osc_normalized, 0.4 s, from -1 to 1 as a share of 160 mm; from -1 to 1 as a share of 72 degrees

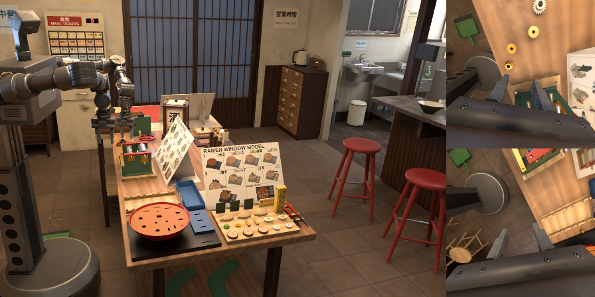R 430 -120 282, -1 1 -100, 100 0 -1, 49. L 442 309 146, 0 0 -100, 98 -22 0, 47. Base. Camera 886 -1792 941, 7 92 -38, 100 -5 4

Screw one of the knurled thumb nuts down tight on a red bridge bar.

[0.000, 0.000, 0.000, 0.000, 0.000, 0.000, 0.10, -0.132, 0.247, -0.361, -0.001, 0.001, 0.357, 0.14, 0.000, 0.000, 0.000]
